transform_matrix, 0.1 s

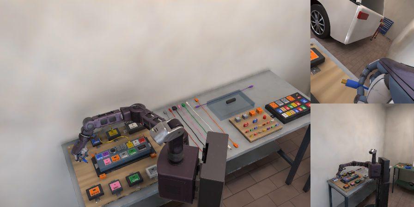R 576 -86 98, -15 15 -98, 63 78 3, 0, tips 14 30 90, 19 44 92, 5 38 52, -9 36 47, -18 35 43. Base. Camera -108 730 1311, 23 -72 -65, -97 -25 -6
matrix: -0.764 0.628 -0.148 0.576 0.609 0.778 0.154 -0.086 0.212 0.027 -0.977 0.098; gripper: 0.000; thumb: 0.014 0.030 0.090; index: 0.019 0.044 0.092; middle: 0.005 0.038 0.052; ring: -0.009 0.036 0.047; little: -0.018 0.035 0.043
base: 0.000 0.000 0.000

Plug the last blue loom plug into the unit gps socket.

matrix: -0.788 0.616 -0.003 0.573 0.615 0.787 0.054 -0.092 0.036 0.041 -0.999 0.122; thumb: 0.016 0.040 0.085; index: 0.018 0.034 0.086; middle: 0.005 0.037 0.053; little: -0.018 0.034 0.043
